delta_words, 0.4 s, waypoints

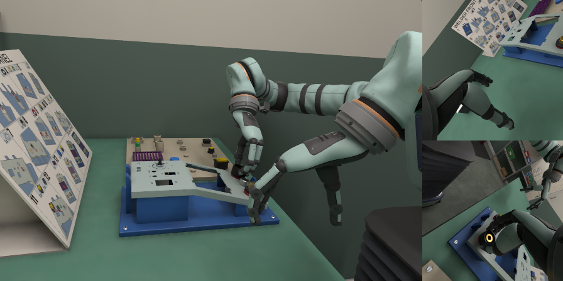R 80 241 610, -24 97 -5, 31 3 -95, 24, tips 13 21 104, 20 57 105, 5 58 105. L 115 190 333, 0 100 0, 100 0 -2, 81, tips 13 10 103, 17 -88 105, 3 -88 105. Base. Camera 294, 2 29 96, 100 -7 0

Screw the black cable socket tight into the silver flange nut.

R left 1 tipnear 12 cw 50 tipright 3 close 15t502526490i498487496m500486494 L right 0t500501500i500500500m500500500 B500500500
